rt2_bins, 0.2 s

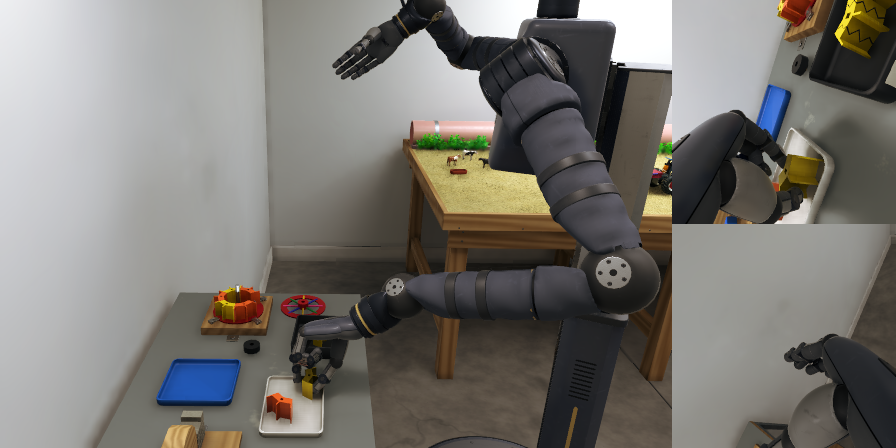R 501 -79 1359, 43 77 -47, 68 -62 -38, 96, tips 15 -12 123, 21 106 124, 4 106 125, -13 107 122, -28 104 102. L 323 462 882, 16 47 -87, -99 3 -17, 10, tips 15 -29 125, 15 -65 125, 7 -43 74, -10 -40 66, -21 -39 60. Camera -30 1127 1468, 39 -84 -37, -91 -42 2

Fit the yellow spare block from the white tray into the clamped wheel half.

0 128 128 128 128 128 128 0 128 128 128 128 128 128 128 128 128 128 128 128 128 128 128 128 128 128 128 128 128 232 128 125 128 128 130 128 128 128 128 128 128 128 128 128 128
